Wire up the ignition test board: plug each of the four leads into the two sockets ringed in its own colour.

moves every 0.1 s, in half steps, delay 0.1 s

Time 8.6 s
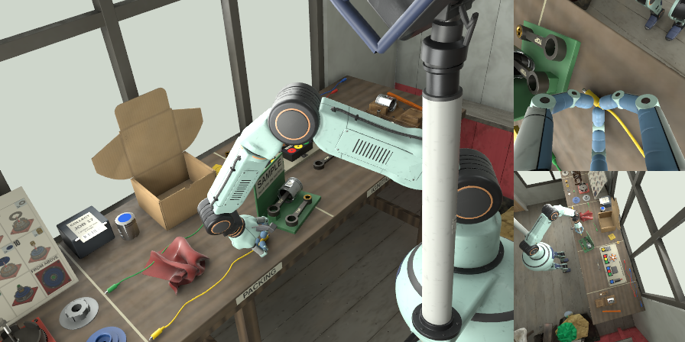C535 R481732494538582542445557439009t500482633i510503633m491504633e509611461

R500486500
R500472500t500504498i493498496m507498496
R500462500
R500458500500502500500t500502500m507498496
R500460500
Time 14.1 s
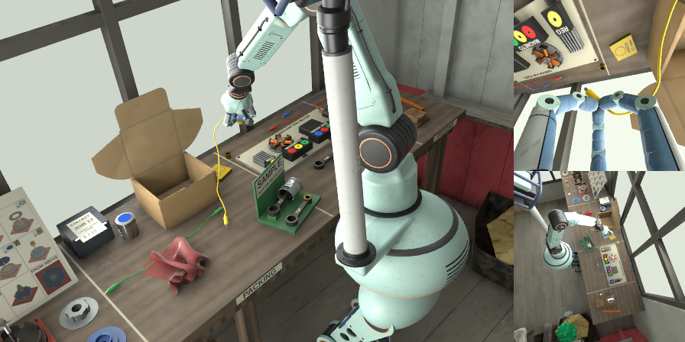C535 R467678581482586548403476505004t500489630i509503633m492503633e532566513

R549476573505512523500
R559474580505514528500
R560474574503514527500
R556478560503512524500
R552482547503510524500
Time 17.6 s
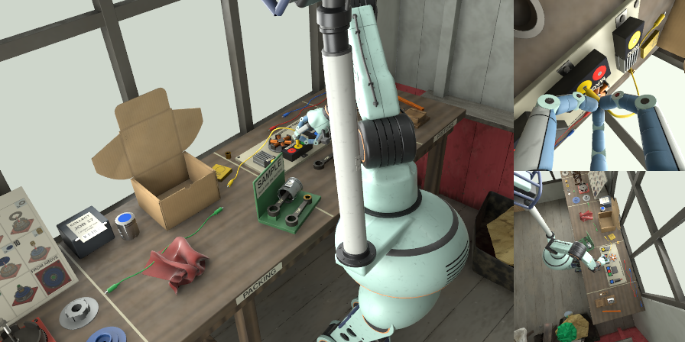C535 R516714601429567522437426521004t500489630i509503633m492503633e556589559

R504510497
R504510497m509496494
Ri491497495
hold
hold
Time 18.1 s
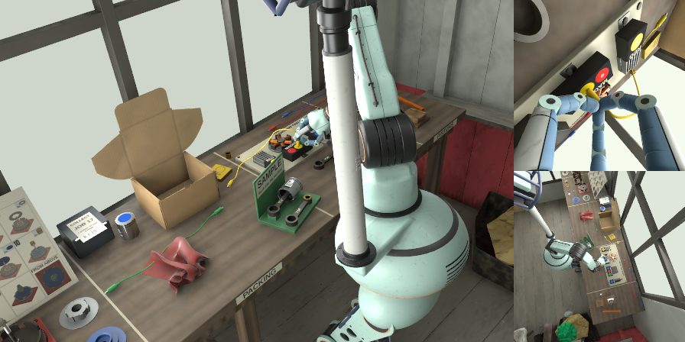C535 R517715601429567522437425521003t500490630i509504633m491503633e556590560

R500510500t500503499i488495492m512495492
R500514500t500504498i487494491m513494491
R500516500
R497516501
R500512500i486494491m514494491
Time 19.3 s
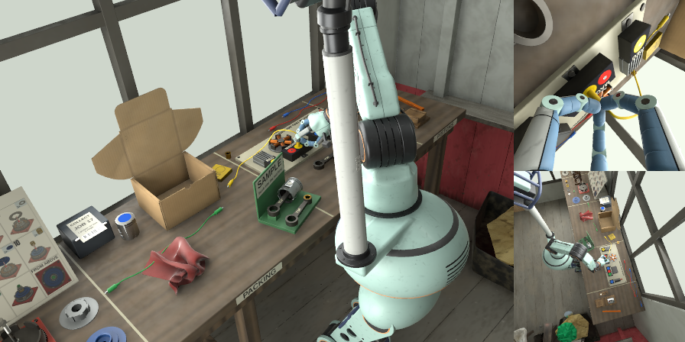C535 R517717601429567523437425521002t500493629i509505633m492505633e556592561

R498494499i486493490
R500488500
R500482500t500504498m515494490
Ri486495490
R503492499t500505497
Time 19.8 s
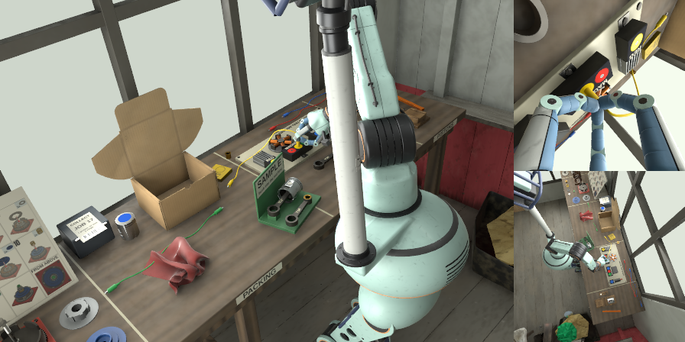C535 R516715601429567522436426521001t500491630i508501633m492501634e556590559

Ri486496490
Rt500506496
Rm514494489
Ri487496490
Rt500502498i492499493m508498492
Rt500494500i503505497m497504496
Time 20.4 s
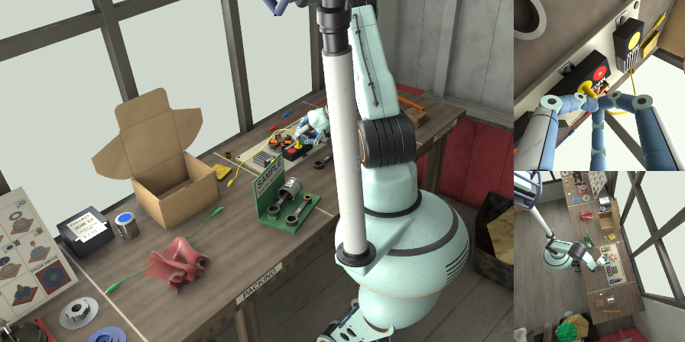C535 R516714601429567522437426521000t500491631i508501633m493501634e556589559

Rt500489501i510509499m489508498
Rt500489503i511510500m488509500
R500500500t500493502m490506502
Ri504503501m496503501
hold
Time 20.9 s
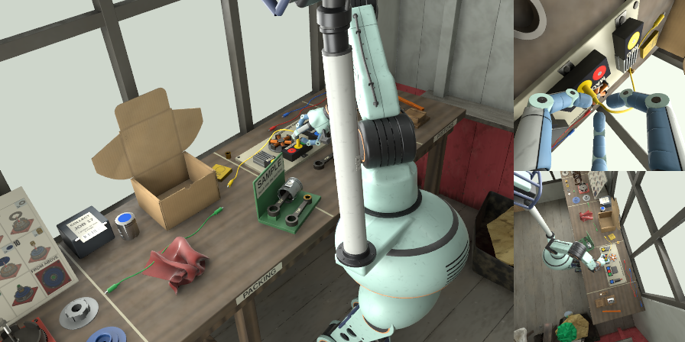C535 R516713601429567522437426521025t500480633i518510632m482510632e556589559

R501498498
R504490497501502498500
R509478496500506496500
R514458492502516492500
R516440488502526488500
R508436486501536482500
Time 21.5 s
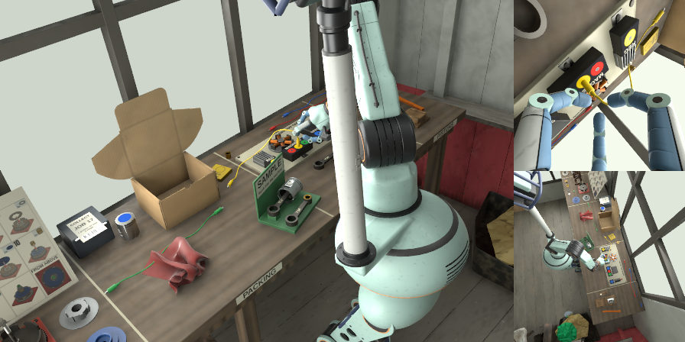C535 R518710600432568525436427523026t500479633i518511632m482510632e556583553

R496442486495546479500
R476462485488550480500
R460482485483552481500
R448498487481550485500
R442504489479544488500
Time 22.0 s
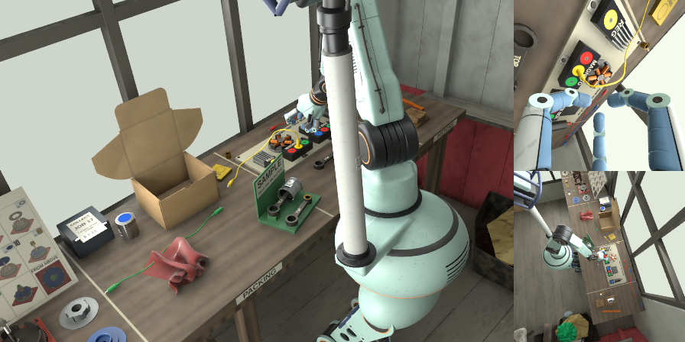C535 R516697597462582544440442556026t500479633i518511632m482510632e547568530

R445506488480540491500
R446506491481538494500
R441508488477538496500
R434510484473538499500
R421512482467544502500
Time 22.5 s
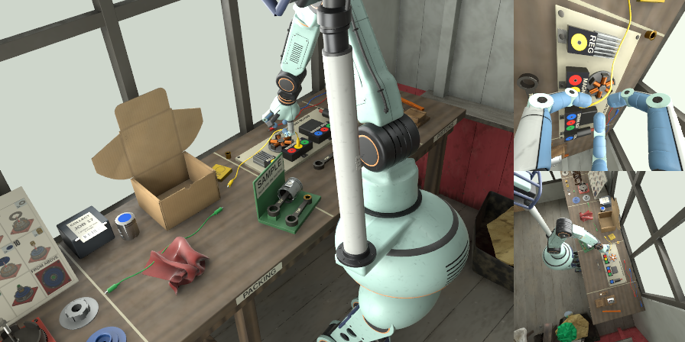C535 R502698593486592537464461585026t500479633i518511632m482510632e536569527

R409514482460550503500
R405516482454548504500
R408516481450546507500
R412518481444544510500
R420520483440540513500
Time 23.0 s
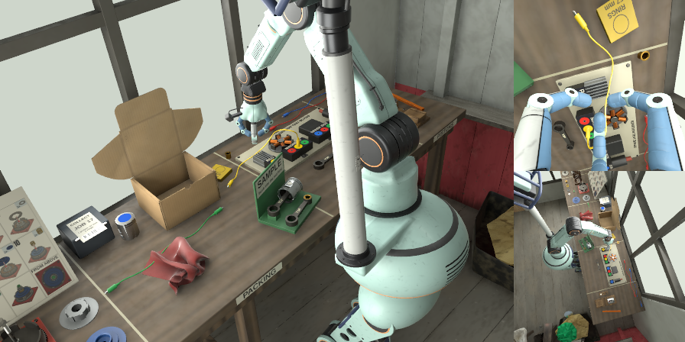C535 R478702587493600504506497600026t500479633i518511632m482510632e523580535

R435530485439534515500
R449540485442530514500
R467548486451522510500
R480550487462516507500
R491542488477508504500
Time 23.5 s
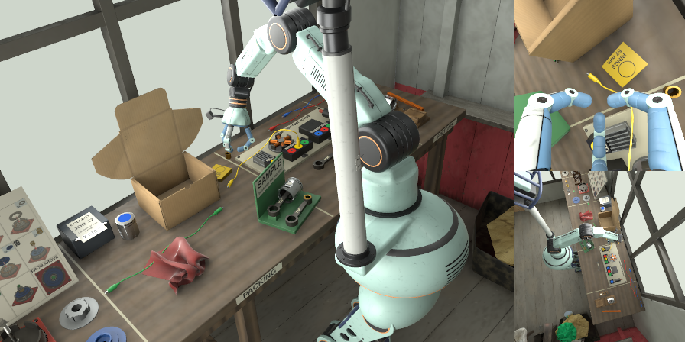C535 R460711581479588457533548581026t500479633i518511632m482510632e514602552

R498530492490502501500
R500516496
hold
hold
hold
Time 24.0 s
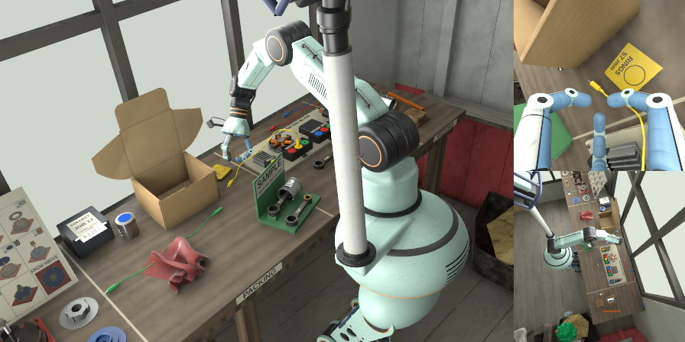C535 R458717578476582449535557574026t500479633i518511632m482510632e513610556

R497510485500498500500
R492522468500494500500
R491540463500492500500
R490552465500492500500
R493552476
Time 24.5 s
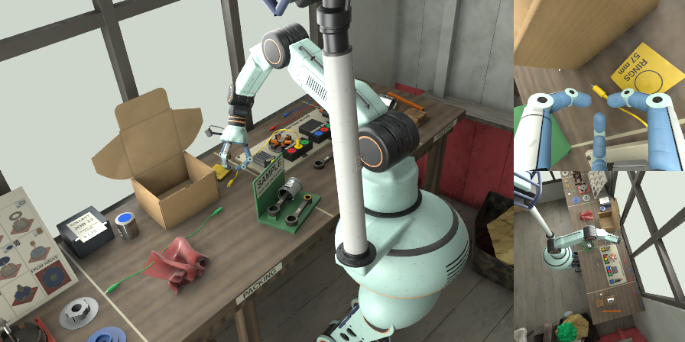C535 R457724572478582448532557576026t500479633i518511632m482510632e510611555

R495544488
R500532496
R501526494
R499524493i502505504
Ri501509505
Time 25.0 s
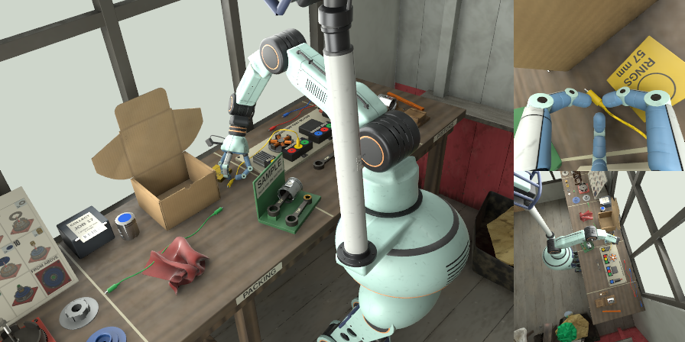C535 R456730571477583449530556577024t500479633i518503629m482510632e508615556

Ri501512506
Ri502514507
Rt500506500i498509506m504498500
R497514489492496493500i497507504
R495510488i497506503m504498500
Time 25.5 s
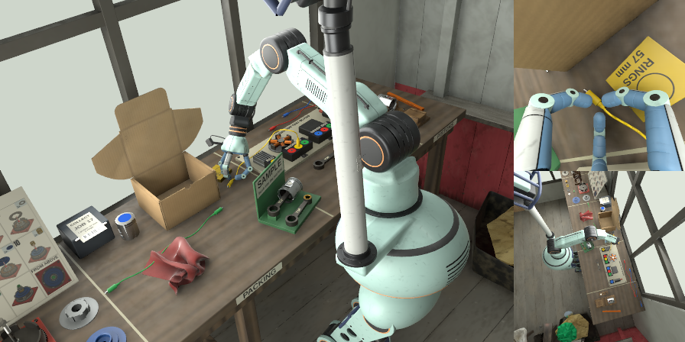C535 R456730571476583450530555578021t500482633i517503630m484510632e508615555

R495508488494494494500t500505500i496505503m504497500
R496506491t500504500i496505503m504497500
R497506494t500504500i497504503m504497500
R500506496495498497500t500505500i497503503m504498500
Rt500505500i497503502m504498500
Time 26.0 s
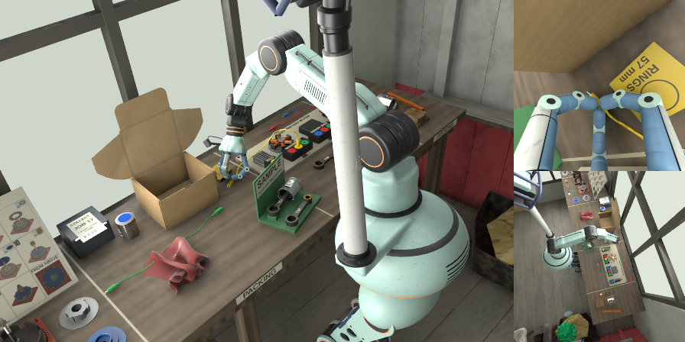C535 R455730569479583448529556578008t500489633i511502630m489506633e507615555

Rt500505500i496502502m504498500
Rt500505500i496502502m504498500
Ri496502502m504497500
R501500498i495502501
R499492497t500503498i498503500m502499499
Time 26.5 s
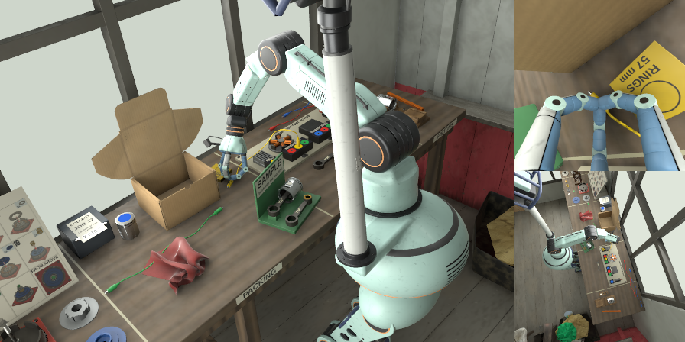C535 R455730569479582447528557577000t500493635i509501632m493504634e507616555

R498476499t500505496i496501498m504497496
R500462500i496499497
R502458501
R502460501i496499498m504497497
R500476500
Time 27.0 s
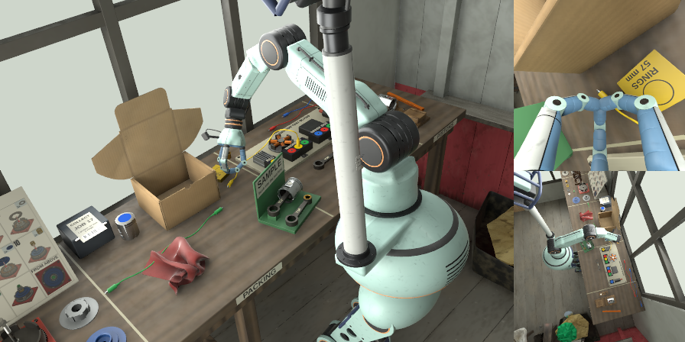C535 R455721569480582447529557577000t500494634i508503632m494504633e508611553

Rt500503497i497500498
R500500500
Rm503498497
hold
Rt500498498i500502499m499500498
Rt500490500i506505501m492504500
Rt500484501i510507501m488507500
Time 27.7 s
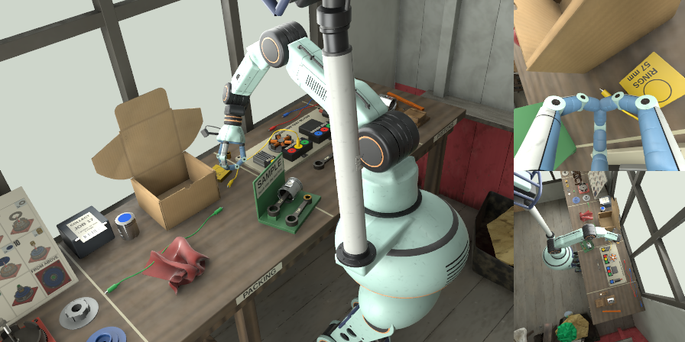C535 R455719569480582446529557577001t500492633i508504632m493505632e509609553

Rt500487500i510506501m489506501
hold
Rt500498499
Rm499500500
R501500503
R506490515t500501500i500499500
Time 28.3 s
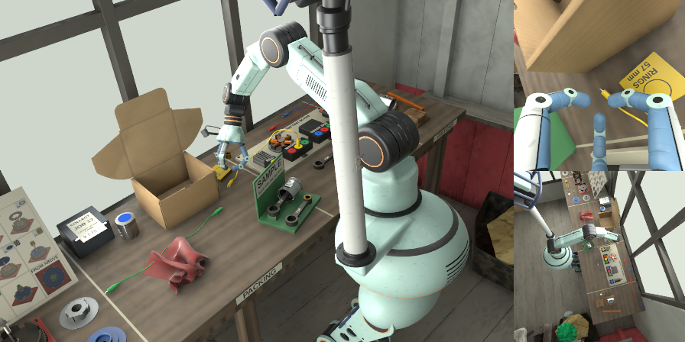C535 R455719569480582446529557577028t500478633i519511633m482511633e509609553

R511480526
R512476532
R511476534
R511476534
R510478531
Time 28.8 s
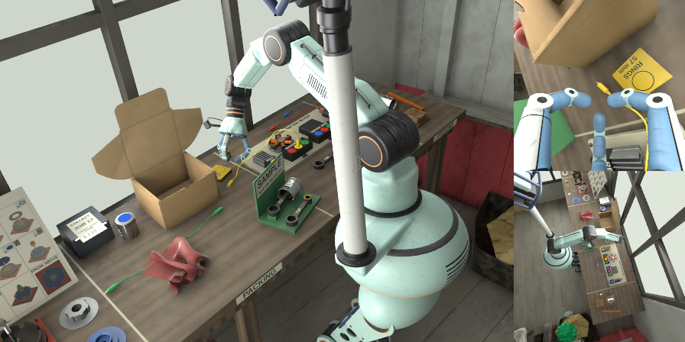C535 R458714576480582446529557577027t500479633i519510633m482511633e512609555

R506488517
R502496505
hold
R500500500
R501502498
R498518487500502500500
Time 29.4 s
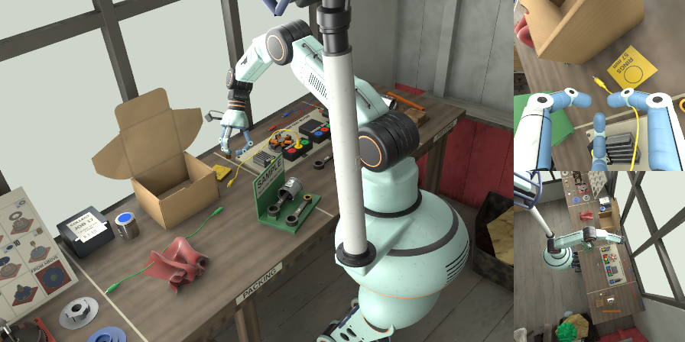C535 R459711580480582446529557577027t500479633i519510633m482511633e513609556

R496534475
R496540470
R496536470500502500500
R495540468
R496546470500502500500
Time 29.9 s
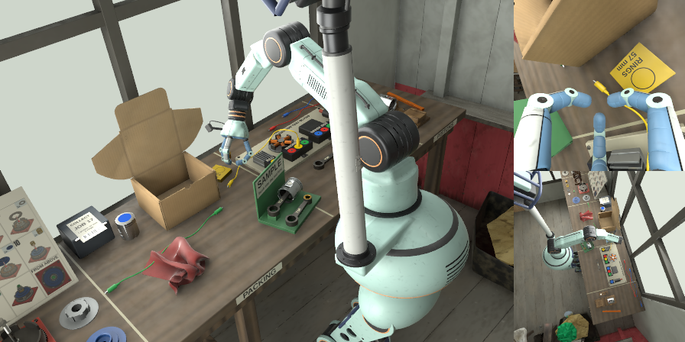C535 R458719574479582446530557576027t500479633i519510633m482511633e511610555

R497546480
R497542489
R497530496
R499520497
R500518496i501504502
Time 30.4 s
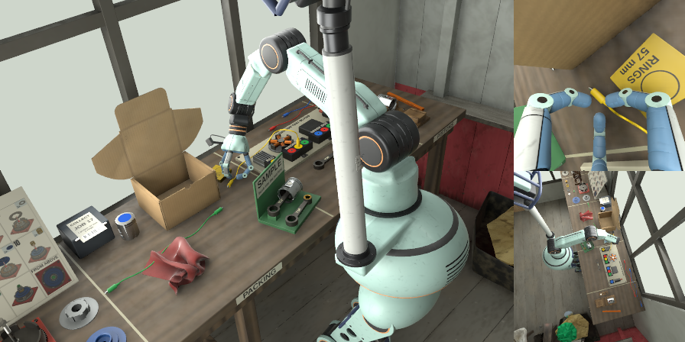C535 R457729570478582447530557576025t500479633i518507631m482511633e508614556

Ri502505503
Ri502506504
Ri501509505
Rt500505500i497506504m505497500
R497508494496496495500i497505503
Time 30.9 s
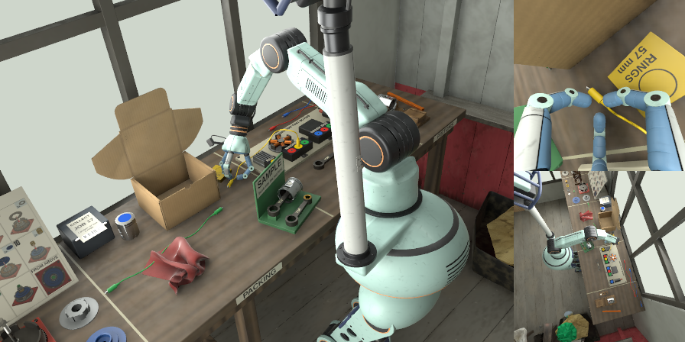C535 R458730570477583449530556577025t500479633i518504630m482511633e509614556

R495506493t500505500i496504502
R492506493495496497500t500504500i496502502m505497500
R493506496t500504500i496502502m505497500
R494506499t500504500i497502502m505497500
Rt500504500i496502502m505497499
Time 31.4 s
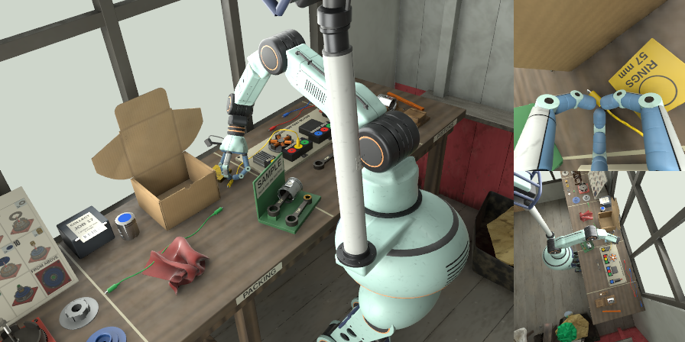C535 R456729570479582447529557577011t500486633i512503631m488507633e508615555

R498506499t500504500i497502502m505497499
R498506499t500505500i496501502m505497500
Rt500505500i496501502
Rt500505500i496501502m503498500
Rt500502498i498502500m502498498
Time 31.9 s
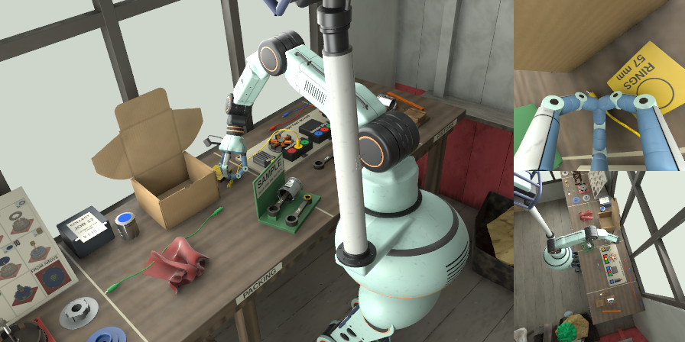C535 R455730570479582447529557577000t500491634i508501632m494504634e507616555

Rt500504497i496501498m505497496
R500500496i495501497
R502490496t500505497i495501498
R501474498
R500460500
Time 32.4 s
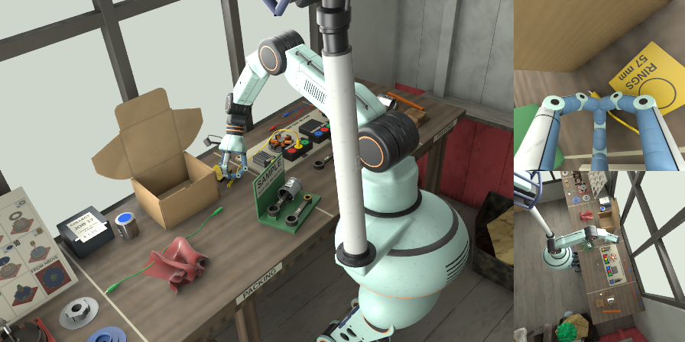C535 R456728569480582447529557577000t500492634i507502632m495504634e507615555

R500456500t500503498i496500498
R500462500m504496497
R500476500
hold
hold
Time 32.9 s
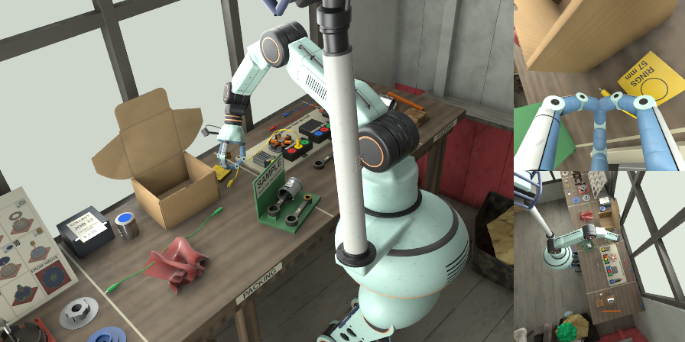C535 R455719570480582446529557577000t500492634i507503632m495504634e509609553

Ri497499498
hold
Rt500499498i500502499m500499498
Rt500491499i507505500m492503499
Rt500487499i511508500m487506499
Rt500488500m488506500
hold
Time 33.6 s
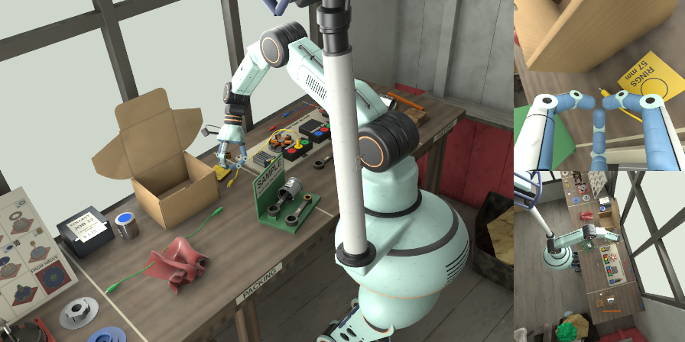C535 R455719570480582446529557577017t500482632i514508632m487507632e509609553

Rt500498500
Rm499501500
R501498503
R504490514
R509480525
R513476530
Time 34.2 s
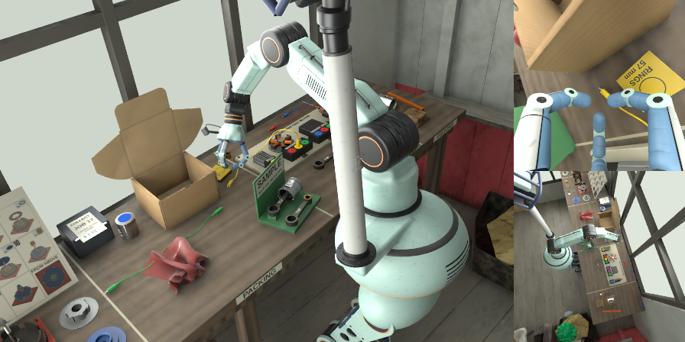C535 R456718571480582446529557577027t500479633i519511632m482510633e510609553

R512476532
R512476532
R510478531
R506486519
hold
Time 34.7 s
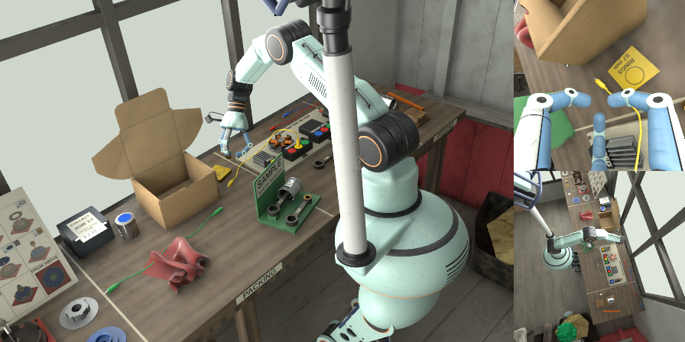C535 R459712579479582446529557577027t500479633i519511632m482510633e513609556

R500500500
hold
R501504498
R498518487
R496532475500502500500
R496536470
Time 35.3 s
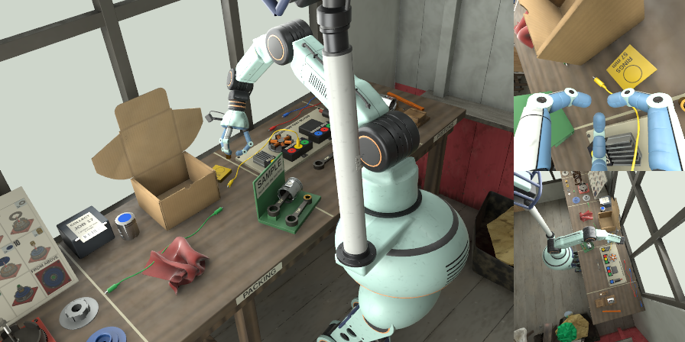C535 R459713579480582446529558576027t500479633i519511632m482510633e513609556

R496536470
R494540469500502500500
R495544472
R497544480
R497542489
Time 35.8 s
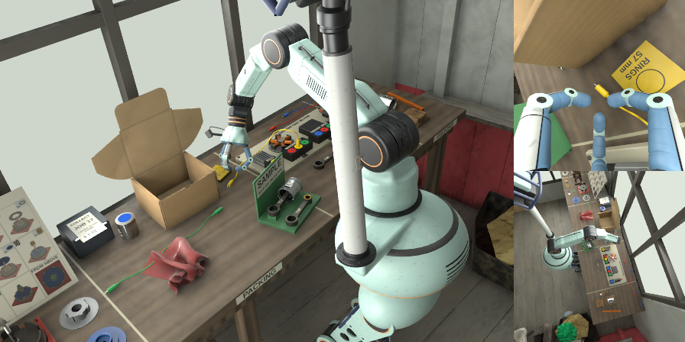C535 R458723571479582447530557576027t500479633i519511632m482510633e510611555

R497532496
R498518499
R499514497i500503502
R500512496
Ri501505504
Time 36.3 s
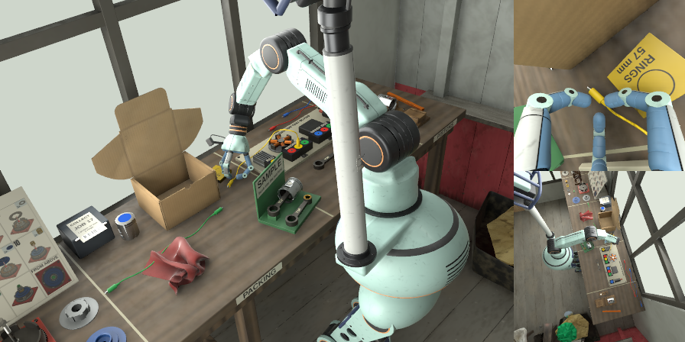C535 R457729570478582448530557577025t500479633i518506630m482510633e508615556

Ri501506504
Rt500505500i497504503m505498500
R497508494497498496500i496502502
R494506494497496496500t500505500m505498500
R494506494t500504500i496501501m504497500
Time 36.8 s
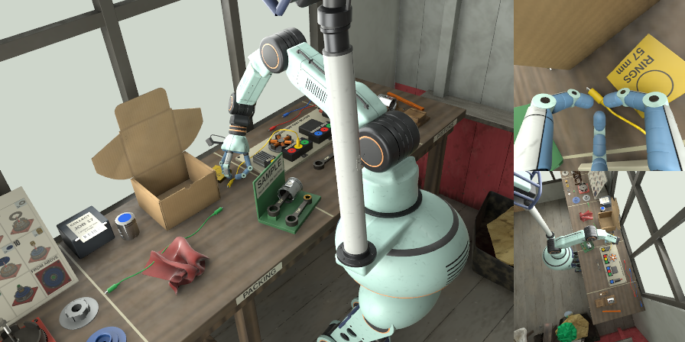C535 R457729570478583448530556577018t500483633i515505631m485509633e508614555

R495506497t500504500i496501501m504497500
R496506500t500504500i496501502m504497500
R496506500t500504500i496502502m505497500
Rt500504500i496501502m505497500
Rt500505500i496501502m505497500
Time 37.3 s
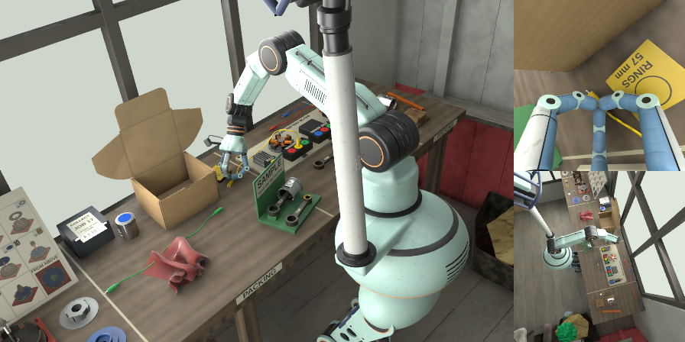C535 R456730570479583448529556577005t500489633i509502631m491505633e507616555

R499504497t500505500i496501501m505497499
Rt500505500i496501501m503498499
Rt500502498i497502499m503498497
Rt500503497i496500498m505497496
R501498498t500504497i495500498
R501488498t500504498m505497497
R500474500
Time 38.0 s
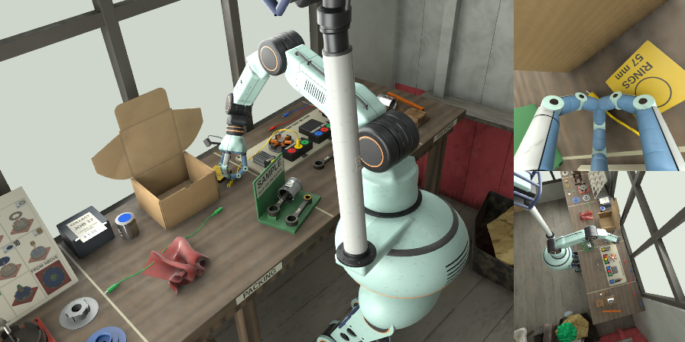C535 R456729570479582447529557577000t500491633i507502632m494503633e507615555

R500462500
R500458500i496499498
R500460500t500503498i496500498
R501476498
hold
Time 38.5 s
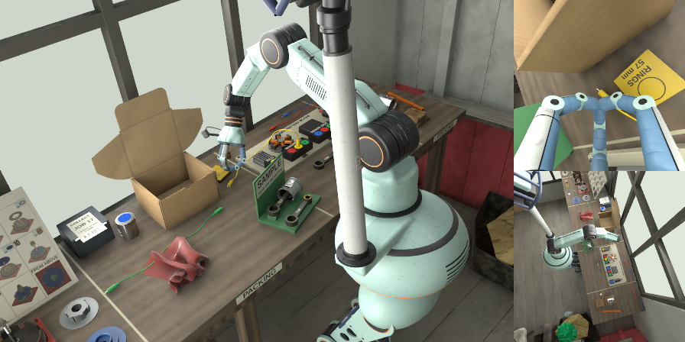C535 R455720570479582447530557577000t500492633i507502633m494504634e509609553

R500500500
Rm504497497
Rt500502498i497500498
Rt500498499i500502499m500499498
Rt500491500i507506500m492504499
Rt500487501i511508500m487507499
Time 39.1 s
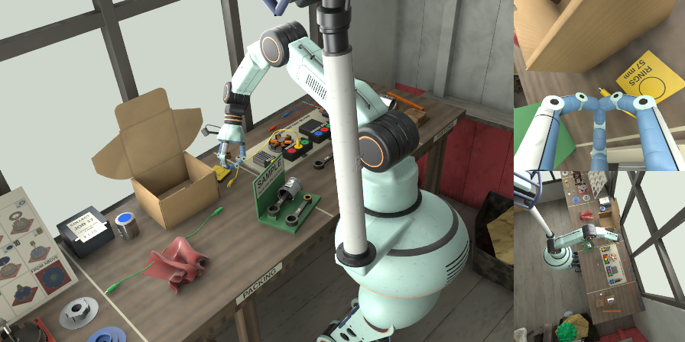C535 R456719570480582447530557577000t500492633i507503633m494504634e509609553

Rt500489500
hold
Rt500499499m497502500
hold
R501498503
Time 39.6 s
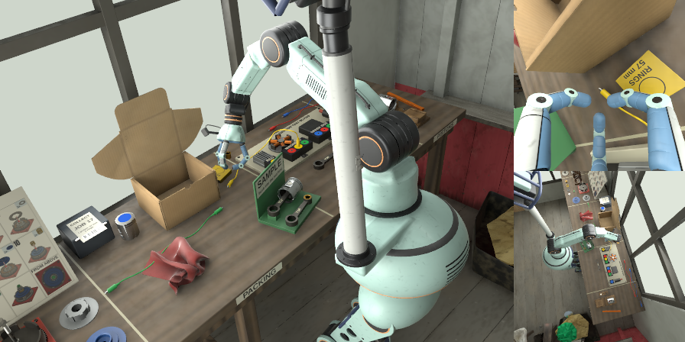C535 R456719570480582447530557577026t500479633i518511633m482510633e509609553

R504490514
R509480525
R512476532
R512476532
R510476531
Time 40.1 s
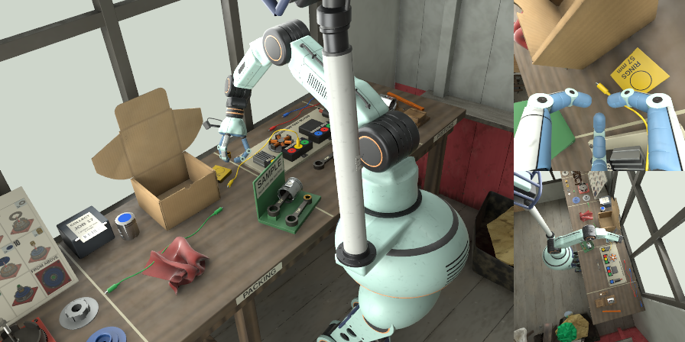C535 R457715575480582447529557577026t500479633i518511633m482511633e511608554

R510478528
R506486517
hold
R500500500
hold
R501504498
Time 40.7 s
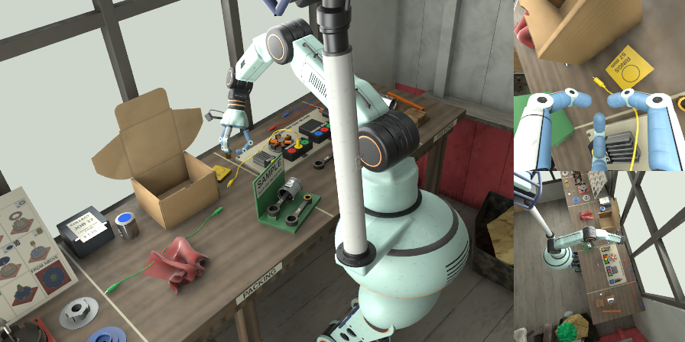C535 R459711580480582447529557577026t500479633i518511633m482511633e513608556

R498518487
R495532477
R495536472
R496534470500502500500
R496538470
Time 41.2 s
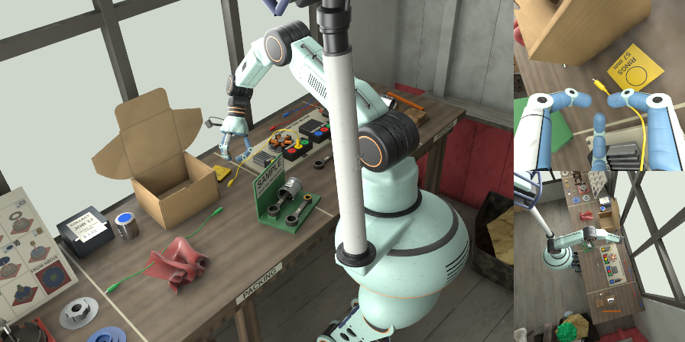C535 R458717576480582447530557577026t500479633i518511633m482511633e512610555

R495544472
R494546481
R497542489
R497530496
R501518498
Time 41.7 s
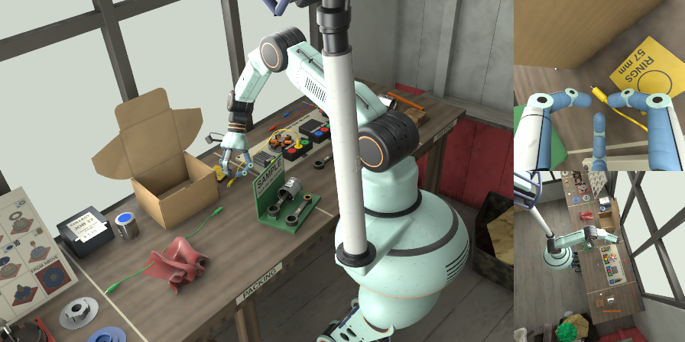C535 R457728570479582447530557576026t500479633i518511633m482511633e508614555

R501512498
hold
Ri501505503
hold
Rt500506500i497503503m504498500
R498508495i496502502
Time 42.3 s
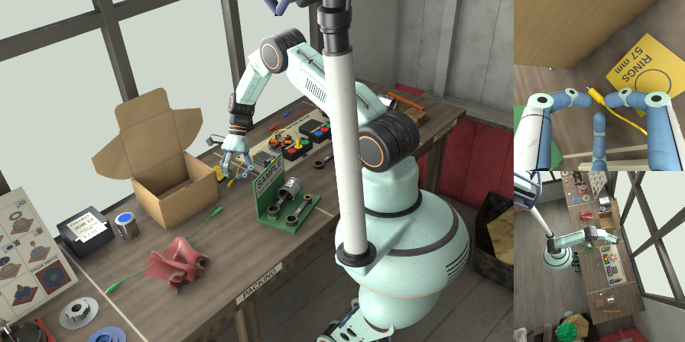C535 R457729570478583448530556577025t500479633i518507631m482511633e508614555

R495508493496498498500i496501501m504498500
R494508494t500504500i495501501m504497500
R495506497t500504500i496501501m504497500
R494506499t500504500i496501502m504497500
Rt500505500i496501502m505498500
